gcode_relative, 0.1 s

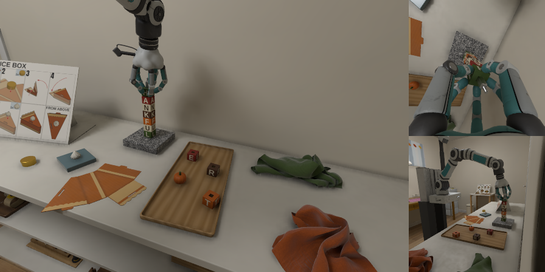R 724 -90 225, 20 16 -97, 80 -59 7, 35, tips 0 -24 146, 27 -8 147, 15 21 147, -15 20 145, -26 -7 147. Base. Camera 34 -447 431, 87 17 -45, 23 -97 7

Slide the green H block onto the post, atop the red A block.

M100 (thumb) 0.0 -2.0 -0.1
M100 (index) 2.0 -1.0 1.0
M100 (middle) 2.0 2.1 1.0
M100 (little) -3.0 -0.1 1.0
